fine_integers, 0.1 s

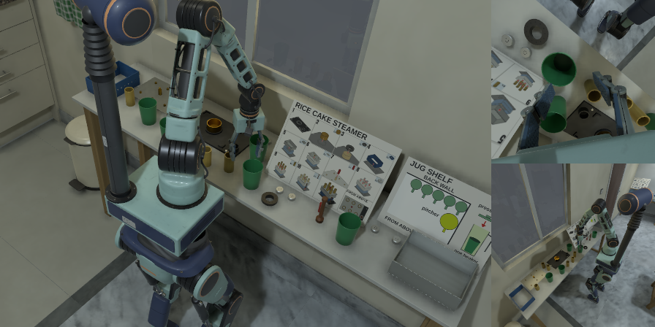R 383 3 136, 0 0 -100, -75 66 0, 80. Base. Camera -731 -645 1308, 63 36 -69, 55 -83 6
38342,293,13628,12876,-28612,-30,7978,0,0,0

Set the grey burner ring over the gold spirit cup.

36921,-4745,13730,12363,-28759,42,7977,-3,9,0
